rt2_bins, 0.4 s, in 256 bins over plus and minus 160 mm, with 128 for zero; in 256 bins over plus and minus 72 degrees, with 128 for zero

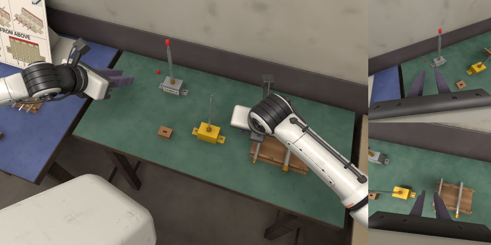R 568 -162 89, 35 7 -94, 4 -100 -6, 29. L 585 215 173, 67 -22 -71, -31 -95 0, 32. Camera 174 -123 797, 45 18 -87, 31 -95 -4

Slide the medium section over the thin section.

0 134 112 118 124 150 123 198 128 128 128 128 128 128 191
